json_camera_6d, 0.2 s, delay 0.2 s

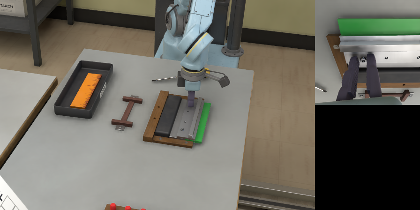R 98 -10 1538, -3 82 57, -1 57 -82, 15. Camera 903, 3 -82 -57
{"arm": {"position": [0.098, -0.010, 1.538], "rotation": [1.000, 0.024, 0.009, -0.006, 0.569, -0.823], "gripper": 0.015}}

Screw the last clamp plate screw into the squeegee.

{"arm": {"position": [0.103, -0.011, 1.541], "rotation": [0.597, -0.447, 0.666, 0.802, 0.354, -0.481], "gripper": 0.015}}
